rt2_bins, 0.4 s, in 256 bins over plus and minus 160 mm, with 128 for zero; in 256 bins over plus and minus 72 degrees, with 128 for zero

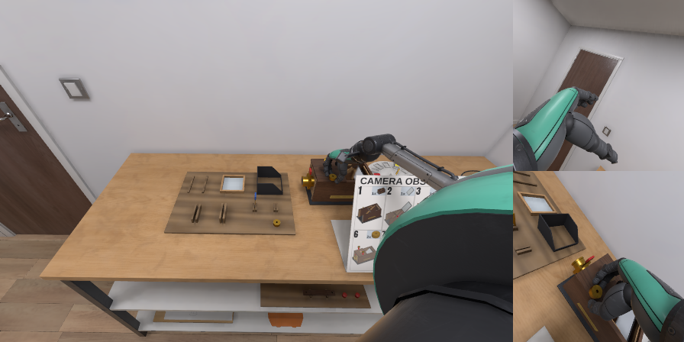R 432 -563 143, -2 -1 -100, 99 -11 -2, 29, tips 15 24 124, 24 69 126, 6 68 125, -10 40 63, -22 40 58. L 380 459 682, 69 -71 -15, -69 -58 -44, 96, tips 15 12 123, 21 -106 124, 4 -106 125, -13 -107 122, -28 -104 102. Base. Head -30 41. Camera 75 -42 668, 65 -37 -66, -50 -87 0

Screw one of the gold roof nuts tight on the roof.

0 129 128 128 128 128 196 177 128 128 128 128 128 128 128 128 128 128 128 130 129 128 129 128 128 128 128 128 128 0 128 128 128 128 128 128 128 128 128 128 128 128 128 128 128 128 128 128 128 128
